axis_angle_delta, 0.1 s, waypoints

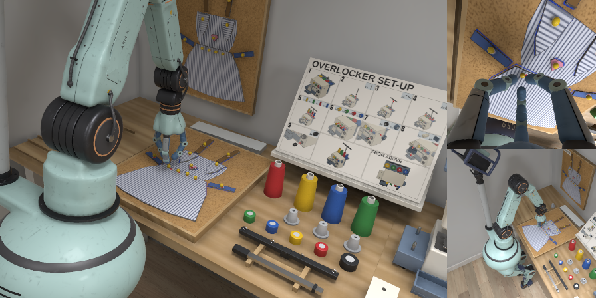R 315 40 45, -1 0 -100, -9 -100 0, 18, tips 0 -17 147, 15 8 146, -14 8 147. Base. Camera -525 -574 668, 78 40 -49, 50 -86 9

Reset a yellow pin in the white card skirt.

position: 0.0 0.0 0.0; rotation: 0.14 -0.05 -0.99 0.8; gripper: 1.7; index: 0.0 0.0 0.0; middle: 0.0 0.0 0.0
base: 0.0 0.0 0.0
